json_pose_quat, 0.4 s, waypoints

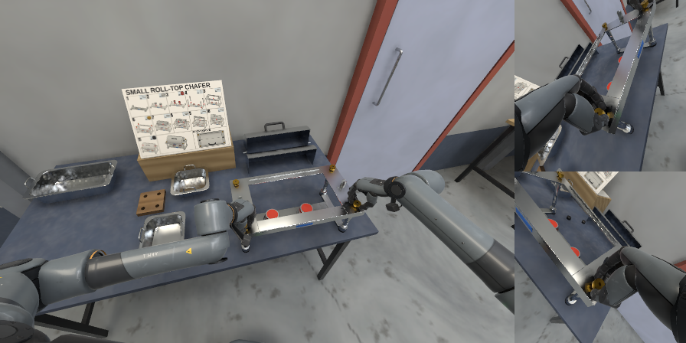R 592 -296 188, 0 1 -100, 78 62 1, 18, tips 17 28 123, 25 64 124, 6 62 124, -13 40 65. L 456 86 189, 1 1 -100, -93 38 -1, 13, tips 18 -34 122, 25 -60 123, 6 -67 124, -13 -40 62. Base. Camera 130 8 779, 70 8 -71, 12 -99 0
{"right": {"position": [0.592, -0.296, 0.188], "rotation": [0.000, 0.433, 0.901, 0.003], "gripper": 0.018, "thumb": [0.017, 0.028, 0.123], "index": [0.025, 0.064, 0.124], "middle": [0.006, 0.062, 0.124], "ring": [-0.013, 0.040, 0.065]}, "left": {"position": [0.456, 0.086, 0.189], "rotation": [0.006, -0.559, 0.829, 0.001], "gripper": 0.013, "thumb": [0.018, -0.034, 0.122], "index": [0.025, -0.060, 0.123], "middle": [0.006, -0.067, 0.124], "ring": [-0.013, -0.040, 0.062]}, "base": [0.000, 0.000, 0.000]}

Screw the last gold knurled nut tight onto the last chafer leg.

{"right": {"rotation": [0.003, 0.582, 0.813, 0.005], "gripper": 0.001, "thumb": [0.020, 0.055, 0.113], "index": [0.024, 0.048, 0.119], "middle": [0.006, 0.047, 0.117], "ring": [-0.013, 0.040, 0.061]}, "left": {"position": [0.458, 0.088, 0.190], "rotation": [0.004, -0.409, 0.912, 0.002], "gripper": 0.000, "thumb": [0.019, -0.052, 0.115], "index": [0.025, -0.056, 0.122], "middle": [0.006, -0.054, 0.119], "ring": [-0.013, -0.041, 0.058]}}
